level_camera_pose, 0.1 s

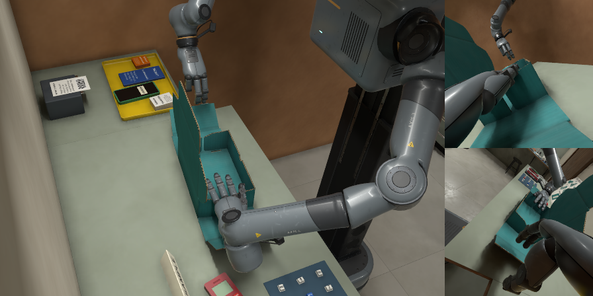R -34 865 1125, -2 100 4, 29 4 -96, 70, tips 16 4 123, 28 90 125, 6 90 125, -13 41 67. L 76 969 736, 1 86 51, 32 48 -82, 26, tips 57 -103 74, 33 -140 100, 6 -153 101, -22 -145 97. Base. Camera 979, 4 70 71, 100 -5 0
R491716531498600504529504404070t500500500i500500500m500500500r500500500 L519742434501586551532548418026t500500500i500500500m500500500r500500500 B500500500

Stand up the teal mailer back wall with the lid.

R489719543496599512529513405083t500491500i501509500m500509500 L519745434504586550534546418026t496499500i500497496m500500501r500502502
